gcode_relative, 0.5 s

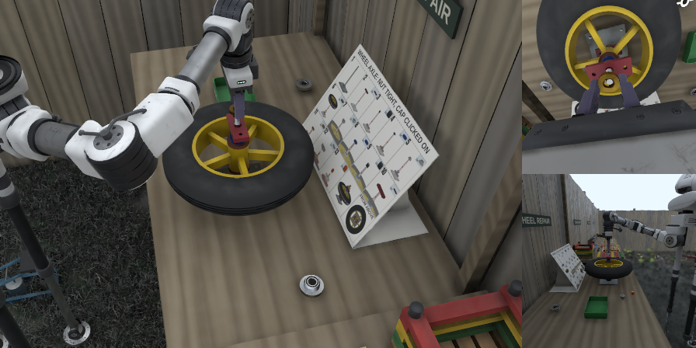R 713 24 1063, 1 0 -100, -5 100 0, 33. Base. Camera 578 -919 1823, 14 69 -71, 98 -19 1

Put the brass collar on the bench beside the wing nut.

G91 G1 X-40.7 Y69.4 Z-5.3 A0.0 B0.0 C0.0 S0.0
